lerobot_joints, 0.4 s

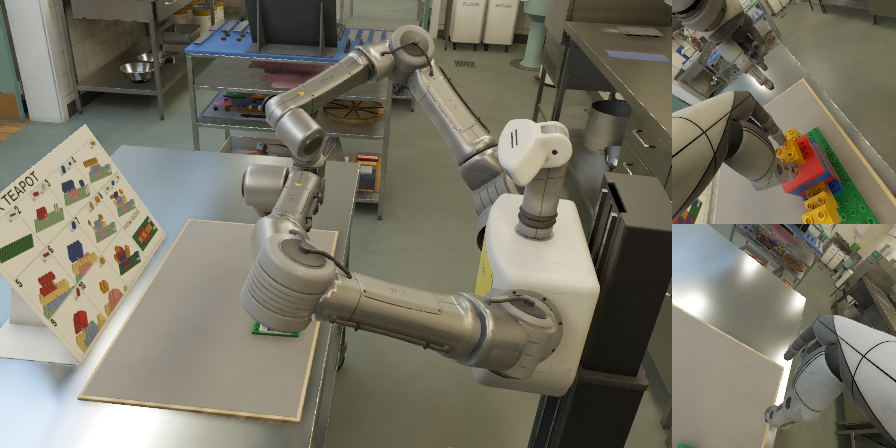R joints 131 58 -119 100 -73 101 -40, 532 -240 1007, 0 0 -100, 0 -100 0, 46, tips 12 8 134, 16 93 135, 7 47 80, -11 43 71. L joints 107 51 -82 116 111 -44 2, 532 -53 984, 0 -2 -100, -11 99 -2, 13, tips 15 -31 134, 16 -72 135, 7 -48 68, -11 -47 60. Torso joints 547. Base. Camera 242 1046 1702, 14 -85 -50, -98 -18 3
{"right_j1.pos": 130.8, "right_j2.pos": 57.6, "right_j3.pos": -118.7, "right_j4.pos": 100.1, "right_j5.pos": -73.3, "right_j6.pos": 100.5, "right_j7.pos": -39.9, "right_grip.pos": 45, "right_thumb_x.pos": 11.6, "right_thumb_y.pos": 7.8, "right_thumb_z.pos": 133.7, "right_index_x.pos": 16.4, "right_index_y.pos": 93.5, "right_index_z.pos": 135.1, "right_middle_x.pos": 7.1, "right_middle_y.pos": 47.5, "right_middle_z.pos": 79.8, "right_ring_x.pos": -10.6, "right_ring_y.pos": 43.2, "right_ring_z.pos": 71.1, "left_j1.pos": 107.3, "left_j2.pos": 51.2, "left_j3.pos": -81.5, "left_j4.pos": 116.1, "left_j5.pos": 111.1, "left_j6.pos": -44.0, "left_j7.pos": 2.1, "left_grip.pos": 12, "left_thumb_x.pos": 15.4, "left_thumb_y.pos": -31.4, "left_thumb_z.pos": 133.8, "left_index_x.pos": 15.9, "left_index_y.pos": -72.4, "left_index_z.pos": 134.7, "left_middle_x.pos": 7.0, "left_middle_y.pos": -48.2, "left_middle_z.pos": 68.2, "left_ring_x.pos": -10.8, "left_ring_y.pos": -46.9, "left_ring_z.pos": 60.4, "t1.pos": 547.3, "forward.pos": 0.0, "left.pos": 0.0, "turn_left.pos": 0.0}

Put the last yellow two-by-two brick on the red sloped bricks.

{"right_j1.pos": 130.9, "right_j2.pos": 57.6, "right_j3.pos": -118.7, "right_j4.pos": 100.1, "right_j5.pos": -73.3, "right_j6.pos": 100.6, "right_j7.pos": -39.9, "right_grip.pos": 45, "right_thumb_x.pos": 11.4, "right_thumb_y.pos": 7.7, "right_thumb_z.pos": 133.6, "right_index_x.pos": 16.8, "right_index_y.pos": 94.0, "right_index_z.pos": 135.1, "right_middle_x.pos": 7.1, "right_middle_y.pos": 46.7, "right_middle_z.pos": 79.4, "right_ring_x.pos": -10.4, "right_ring_y.pos": 44.0, "right_ring_z.pos": 70.6, "left_j1.pos": 107.3, "left_j2.pos": 51.3, "left_j3.pos": -81.3, "left_j4.pos": 116.3, "left_j5.pos": 111.1, "left_j6.pos": -44.2, "left_j7.pos": 2.3, "left_grip.pos": 14, "left_thumb_x.pos": 15.4, "left_thumb_y.pos": -30.6, "left_thumb_z.pos": 133.4, "left_index_x.pos": 16.0, "left_index_y.pos": -73.5, "left_index_z.pos": 134.7, "left_middle_x.pos": 7.0, "left_middle_y.pos": -48.3, "left_middle_z.pos": 68.1, "left_ring_x.pos": -10.7, "left_ring_y.pos": -46.9, "left_ring_z.pos": 60.4, "t1.pos": 546.8, "forward.pos": 0.0, "left.pos": 0.0, "turn_left.pos": 0.0}
